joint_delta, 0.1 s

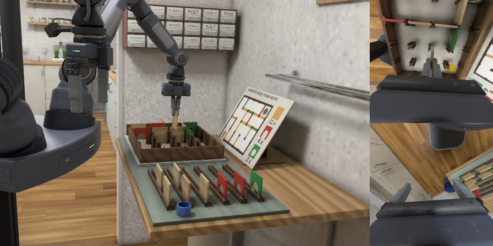R joints -14 -3 -4 118 -21 70 18, 321 -229 1124, 0 0 -100, 0 100 0, 110. L joints 36 22 -14 101 -11 44 -103, 325 518 959, 0 -1 -100, 88 47 -1, 5. Torso joints 586. Base. Camera 676 -943 1265, -20 95 -22, 98 22 4

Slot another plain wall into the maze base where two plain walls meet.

L557509503471521506432495 B500500500
